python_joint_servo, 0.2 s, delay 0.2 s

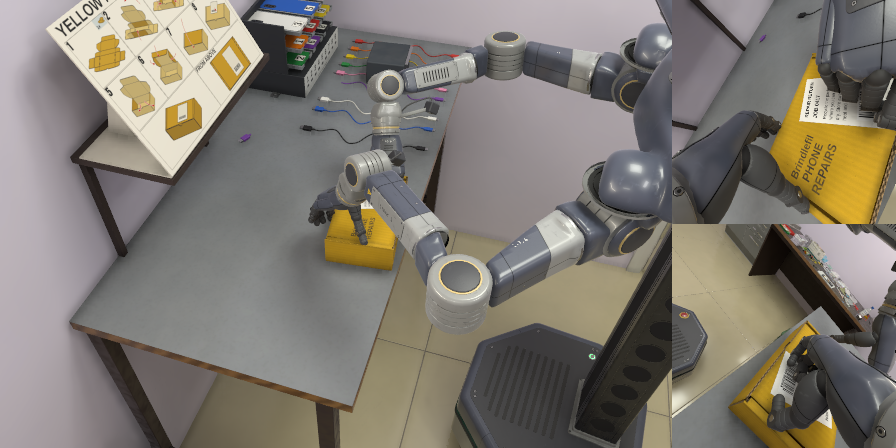R joints 6 83 -85 51 119 -78 -77, 508 63 65, -1 4 -100, -46 89 4, 28, tips 16 17 107, 16 75 107, 6 44 75, -10 41 66, -22 39 59. L joints 49 87 -90 86 79 -63 16, 560 209 71, -14 6 -99, -91 38 15, 96, tips 15 13 123, 21 -100 126, 4 -106 125, -12 -107 122, -28 -103 103. Torso joints 537. Base. Camera 184 1000 1005, 31 -62 -73, -90 -43 -2
right.servo_j([0.109, 1.450, -1.488, 0.892, 2.085, -1.366, -1.347])
right.gripper.move(0.028)
right.move_thumb(0.016, 0.017, 0.107)
right.move_index(0.016, 0.075, 0.107)
right.move_middle(0.006, 0.044, 0.075)
right.move_ring(-0.010, 0.041, 0.066)
right.move_little(-0.022, 0.039, 0.059)
left.servo_j([0.860, 1.522, -1.565, 1.503, 1.385, -1.096, 0.280])
left.gripper.move(0.096)
left.move_thumb(0.015, 0.013, 0.123)
left.move_index(0.021, -0.100, 0.126)
left.move_middle(0.004, -0.106, 0.125)
left.move_ring(-0.012, -0.107, 0.122)
left.move_little(-0.028, -0.103, 0.103)
torso.move(0.537)
base.move(0.000, 0.000, 0.000)

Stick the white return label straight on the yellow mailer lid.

right.servo_j([0.094, 1.438, -1.484, 0.888, 2.090, -1.356, -1.341])
right.gripper.move(0.013)
right.move_thumb(0.016, 0.021, 0.106)
right.move_ring(-0.010, 0.041, 0.065)
right.move_little(-0.021, 0.039, 0.059)
left.servo_j([0.874, 1.504, -1.575, 1.518, 1.370, -1.070, 0.277])
left.gripper.move(0.086)
left.move_thumb(0.018, -0.002, 0.127)
left.move_index(0.022, -0.090, 0.128)
left.move_middle(0.004, -0.107, 0.125)
left.move_ring(-0.012, -0.106, 0.122)
left.move_little(-0.028, -0.105, 0.103)
